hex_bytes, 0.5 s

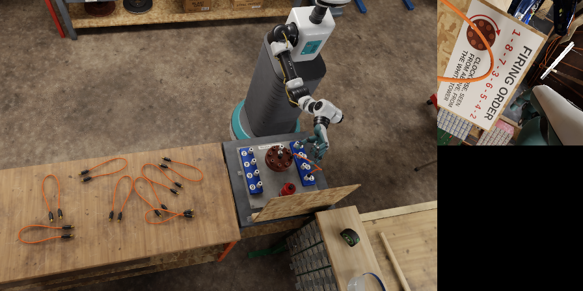R 477 1175 568, -79 20 -58, 60 -1 -80, 47, tips 15 4 123, 15 89 124, 6 43 74, -10 40 66, -21 39 60. Base. Camera 2387, 9 89 45, 100 -10 0

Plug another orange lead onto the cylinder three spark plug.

7FE7F780380080080083D8008008008008008008008008008008008008008008007581E4933
